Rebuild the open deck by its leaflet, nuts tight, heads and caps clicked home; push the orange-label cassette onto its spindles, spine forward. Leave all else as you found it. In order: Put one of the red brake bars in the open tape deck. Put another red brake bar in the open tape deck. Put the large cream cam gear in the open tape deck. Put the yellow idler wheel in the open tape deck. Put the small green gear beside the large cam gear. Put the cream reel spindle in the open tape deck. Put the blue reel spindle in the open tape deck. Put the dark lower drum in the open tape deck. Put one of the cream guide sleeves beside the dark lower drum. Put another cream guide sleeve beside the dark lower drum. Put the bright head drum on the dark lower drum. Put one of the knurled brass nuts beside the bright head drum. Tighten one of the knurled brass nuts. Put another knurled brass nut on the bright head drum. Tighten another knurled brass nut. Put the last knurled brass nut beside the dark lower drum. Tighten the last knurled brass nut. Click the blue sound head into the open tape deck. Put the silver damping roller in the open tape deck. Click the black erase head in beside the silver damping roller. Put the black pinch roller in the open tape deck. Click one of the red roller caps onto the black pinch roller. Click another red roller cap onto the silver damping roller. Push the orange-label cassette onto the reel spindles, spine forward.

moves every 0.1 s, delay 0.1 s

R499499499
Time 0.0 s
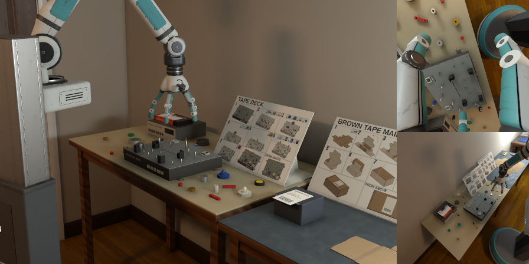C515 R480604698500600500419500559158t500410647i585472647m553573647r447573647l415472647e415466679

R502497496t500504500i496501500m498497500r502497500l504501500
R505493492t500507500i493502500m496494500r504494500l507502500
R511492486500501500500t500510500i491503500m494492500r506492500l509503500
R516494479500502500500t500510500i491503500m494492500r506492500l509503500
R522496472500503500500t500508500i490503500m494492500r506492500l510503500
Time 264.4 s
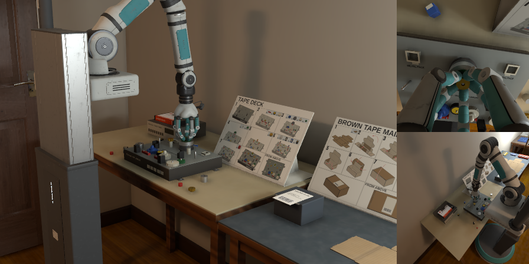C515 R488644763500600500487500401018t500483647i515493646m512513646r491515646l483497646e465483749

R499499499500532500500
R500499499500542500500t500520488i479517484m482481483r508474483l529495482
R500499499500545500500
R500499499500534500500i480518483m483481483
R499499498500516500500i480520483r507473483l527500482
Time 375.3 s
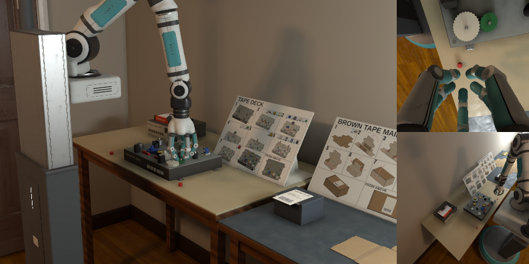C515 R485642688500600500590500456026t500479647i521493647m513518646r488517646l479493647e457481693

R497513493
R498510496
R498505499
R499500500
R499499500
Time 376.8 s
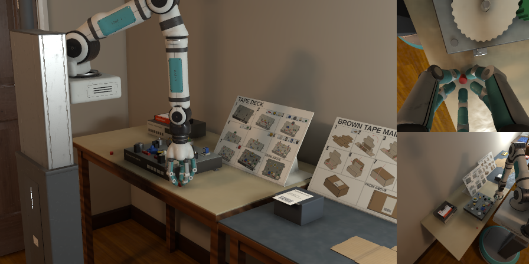C515 R485665685499600500590501456026t500479647i521493647m513518646r488517646l479493647e470500688

R499503500
Rr499501500
hold
Rt500499500
Rt500503500i497501500m499498500r501498500l503501500
Rt500505500i495502500m498497500r502497500l505502500
hold
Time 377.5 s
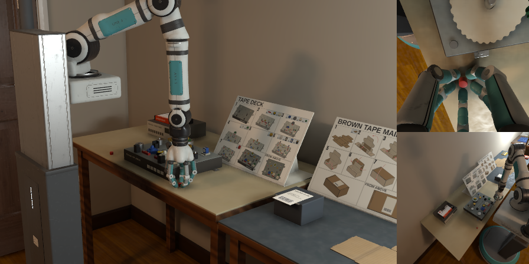C515 R485666685500600500590500456027t500479647i520493647m513517646r487518646l480493647e472502688

Rt500505500i495502500m497497500r502496500l505502500
Rt500505500i495502500m497497500r502496500l505501500
Rt500505500i495502500m498496500r503496500l505501500
Rt500505500i495502500m498496500r503496500l505501500
Rt500502499i498501499m499498499r501499499l502501499
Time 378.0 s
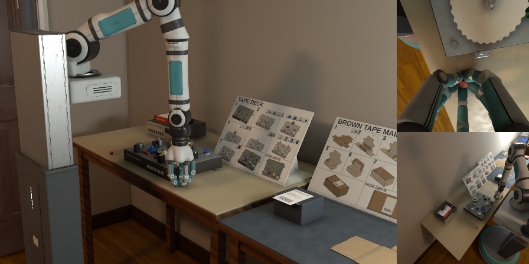C515 R484666685500600500590500456014t500487647i514496647m509513647r490513647l486496647e472502688

Rt500504497i493502496m496495496r504495496l507502496
Rt500508495i489503493m493491493r507491493l511504493
hold
Rt500507496
Rl510503494
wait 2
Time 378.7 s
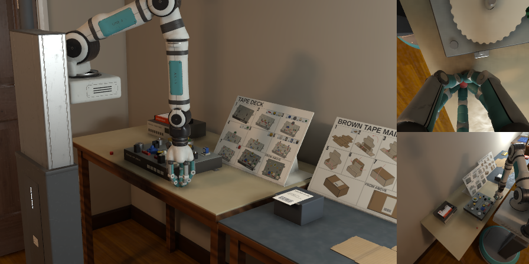C515 R485666685500600500590500456012t500488646i512496646m509512646r491512646l488496646e472503688

R499492500
R499482500
R499476500
R499474501
R500475502
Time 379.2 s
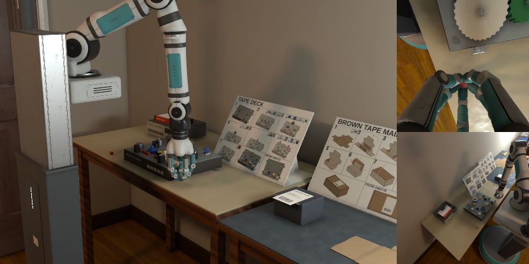C515 R484658685500600500590500456012t500488646i512496646m509512646r491512646l488496646e468497688

R500478503
R501481505
R501483507
R502484510
R503486512i490504494r506492495
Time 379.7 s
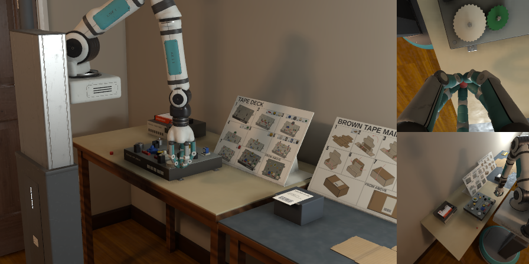C515 R485648688500600500590500456012t500488646i512496646m509512646r491512646l488496646e462487691

R503488514
R504490515
R504492516
R505494517
R506496520
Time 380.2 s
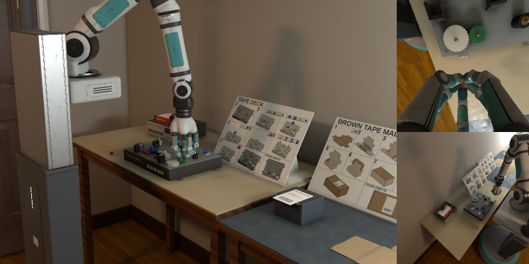C515 R488642697500600500590500456012t500488646i512496646m509512646r491512646l488496646e459482698

R507498525
R509499532
R511499537
R511499539l509504494
R511500538
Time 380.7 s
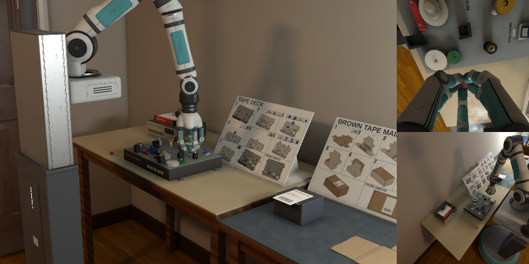C515 R493641713500600500590500456012t500488646i512496646m509512646r491512646l488496646e459483708

R509501532
R507502526
R505504519
R504505513
R502504507
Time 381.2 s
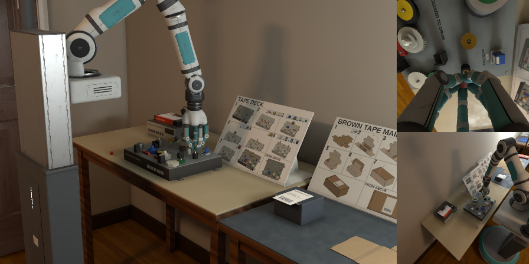C515 R498643729500600500590500456012t500488646i512496646m509512646r491512646l488496646e460486719

hold
R500499499500500499500
hold
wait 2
R498500500
R498501500
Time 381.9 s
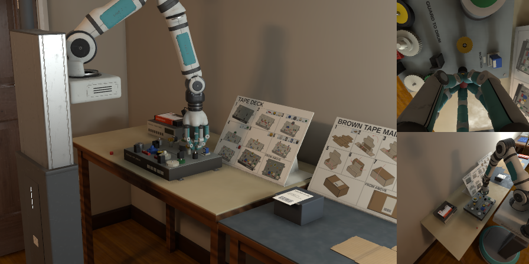C515 R498644730500600500590500456012t500488646i512496646m509512646r491512646l488496646e461487720

R498503500
R499504499
R499505499
R500505499
R500505500
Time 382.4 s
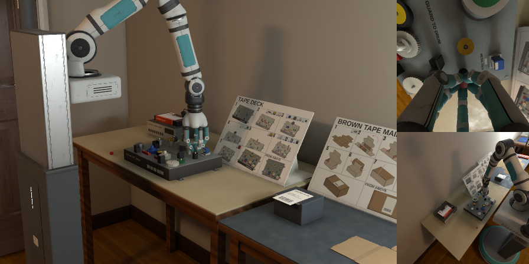C515 R498646730500600500590500456012t500488646i512496646m509512646r491512646l488496646e462488721

hold
hold
R499499499
hold
R499500499
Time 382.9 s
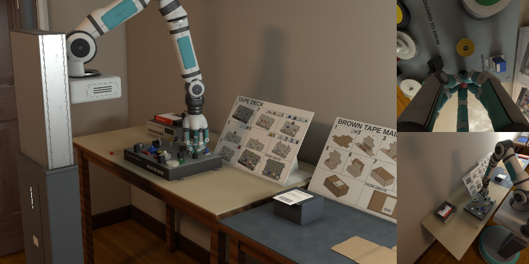C515 R498648730500600500590500456012t500488646i512496646m508513646r491512646l488496646e463489721

R499504500
R499507500
R499507499
R499505499
R499501499
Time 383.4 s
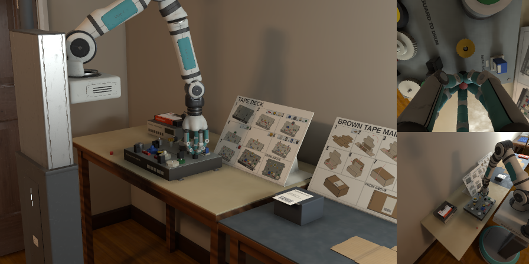C515 R498649730501600500590499456011t500488646i512496646m508512646r491512646l488496646e464490721

R499497499
hold
R499498499t500506497m494493495r507491494l509504495
hold
hold
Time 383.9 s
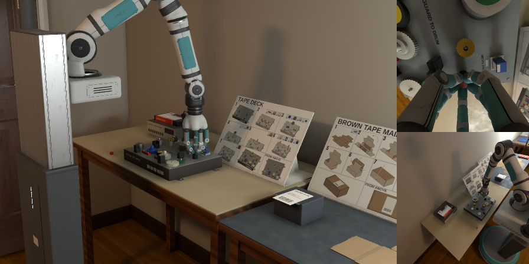C515 R498648730500600500590500456013t500488646i513496646m508513646r491512646l487496646e463490721

Rt500505497i493503496m495494496r506493495l507503496
Rt500502499i498501499m498498499r502498499l502501499
Rt500499500i501500500m501500500r500501500l499500500
hold
Rt500499500m500501500r499500500l499500500
Ri501500499m500501499r499500499
Rt500497499i503499499m501503499r498502499l497499499
Rt500494500i505498500m503504500r497504500l495498500
Rr498504500
Rm502502501r499502501
Rm501500500r501500500
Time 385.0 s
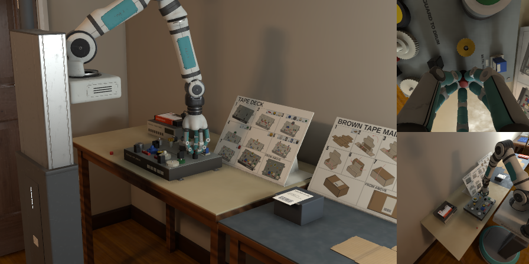C515 R498648730500600500590500456024t500481646i518494646m512517646r487516646l482494646e463490721

Rt500499500m500498500
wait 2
R499498500
R498493501
R495488502
R491486504
R486487506
